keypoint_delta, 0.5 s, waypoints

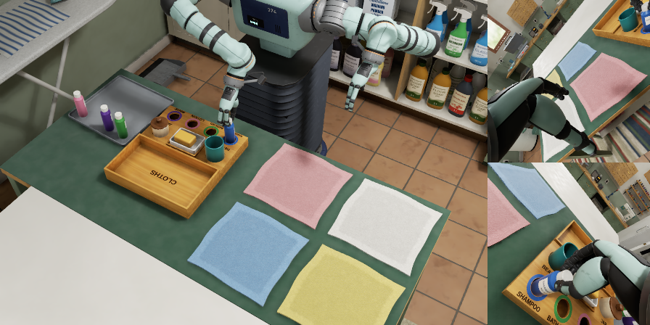R -65 1207 1266, 0 100 0, -52 0 -86, 15, tips 13 24 104, 18 51 105, 3 53 105. L 314 1097 1245, 0 100 0, 53 0 85, 81, tips 13 10 103, 18 -89 104, 3 -89 105. Base. Camera 1333, -1 74 67, 100 2 0

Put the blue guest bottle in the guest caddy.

R500516500492500487508500512t500510497i499495498m500495498 L500500500 B500500500
